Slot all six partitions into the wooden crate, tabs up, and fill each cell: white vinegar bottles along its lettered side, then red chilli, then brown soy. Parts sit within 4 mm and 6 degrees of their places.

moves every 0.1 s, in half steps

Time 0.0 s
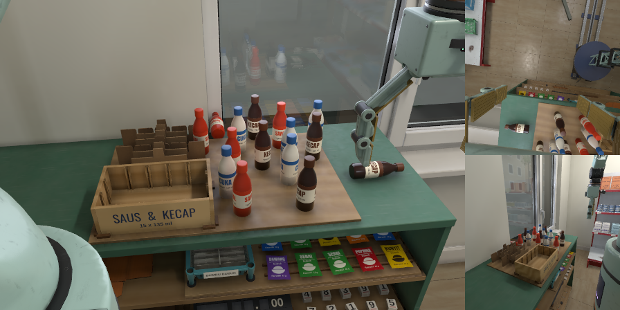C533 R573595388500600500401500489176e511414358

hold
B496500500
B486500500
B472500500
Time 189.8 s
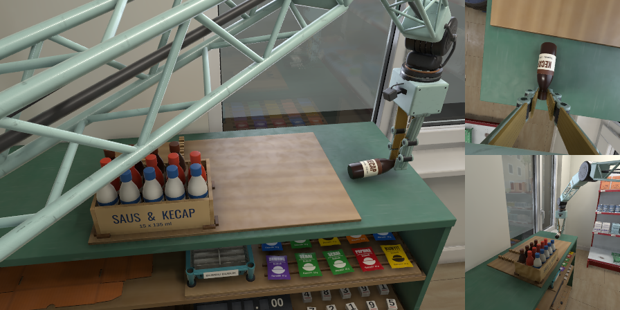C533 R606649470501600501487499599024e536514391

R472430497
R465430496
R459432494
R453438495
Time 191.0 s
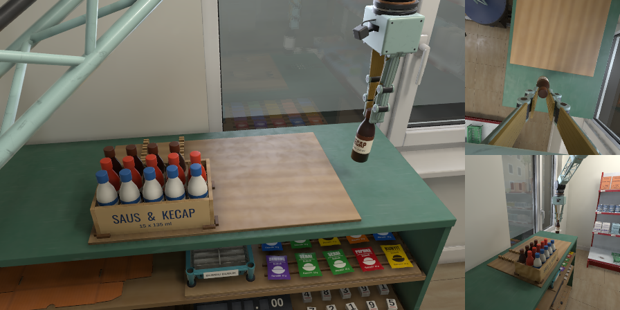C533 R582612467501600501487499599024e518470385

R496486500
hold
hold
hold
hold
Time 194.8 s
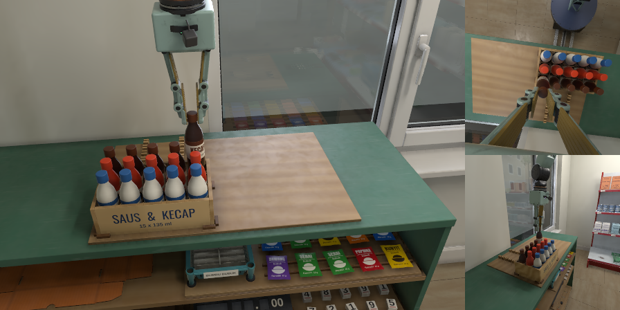C533 R470605452499600506400500490023e455426378

R502512500
R500512500
R500512500
R500510498
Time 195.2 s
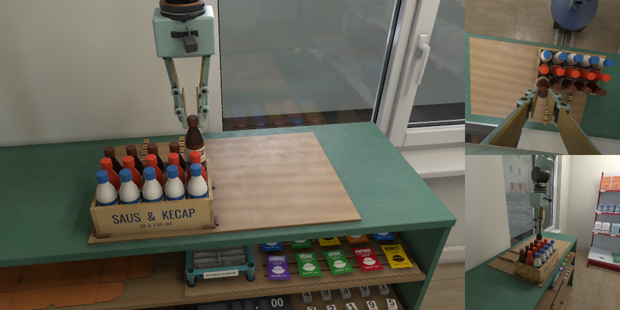C533 R470607453499600506401500490023e455427380

R500508498
R500510500
R500510500
R500510500
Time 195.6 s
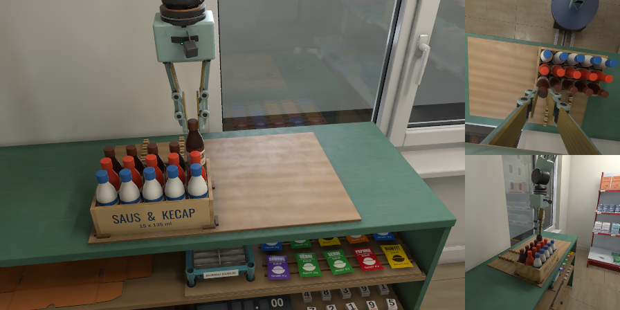C533 R470610452499600506401500490023e456429381

R500510500
hold
hold
hold
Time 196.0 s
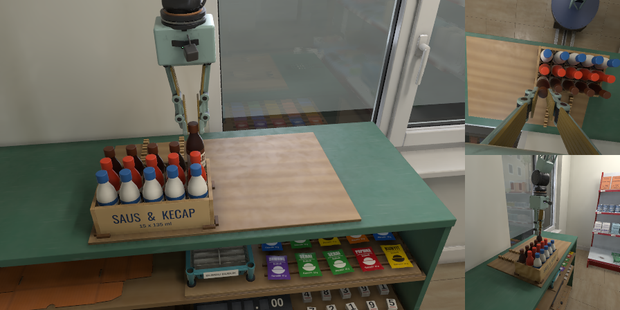C533 R470611452499600506401500490023e456429382

hold
R500516500
R500532500
R500550500
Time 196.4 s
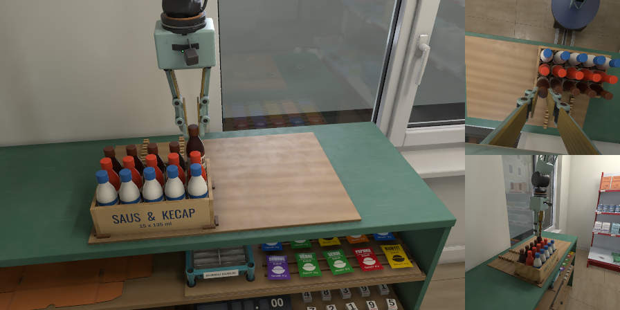C533 R470615452499600506401500490023e456431384

R500552500
R500544500
R500532500
R500514500
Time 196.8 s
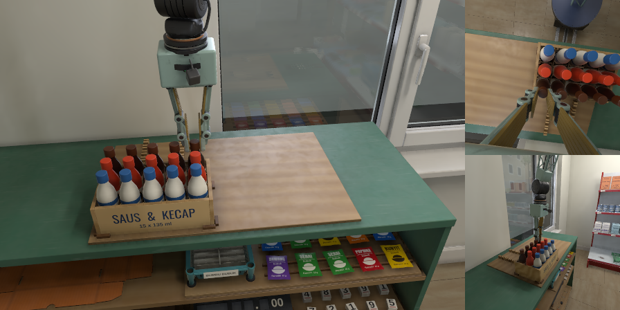C533 R470624452499600506401500490024e458437389

hold
hold
R500500500
hold
hold
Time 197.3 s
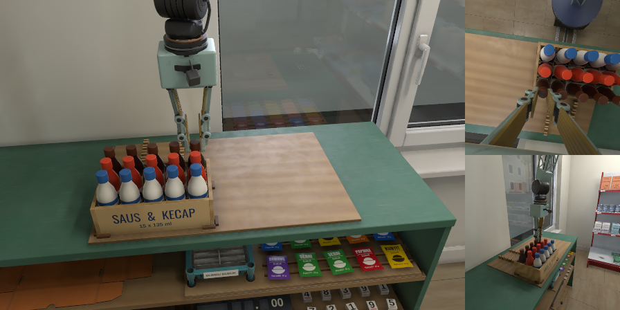C533 R470624453499600506401500490023e458437389

hold
hold
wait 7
R500500500500500500510
R500500500500500500508
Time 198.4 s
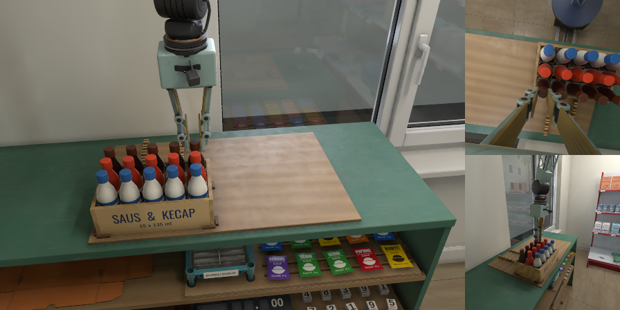C533 R470624452499600506401500490023e458437389

hold
hold
R500498500
R500486500
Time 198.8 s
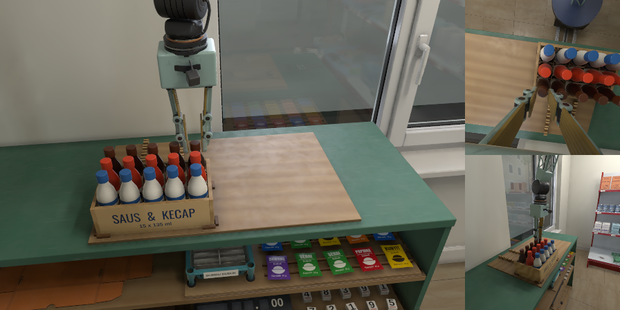C533 R470624453499600506401500490032e458437389

R500468500
R500434498
R500404500
R500390498
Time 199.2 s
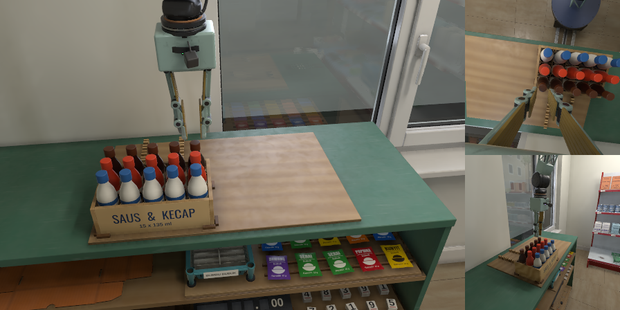C533 R470611452499600507400500490032e456429382

R500398500
R500424502
R500448502
R500474500
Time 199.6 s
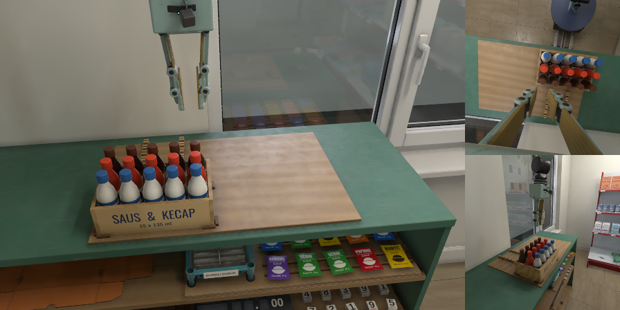C533 R470594452500600507401500490032e453420372

R500486500
hold
hold
hold
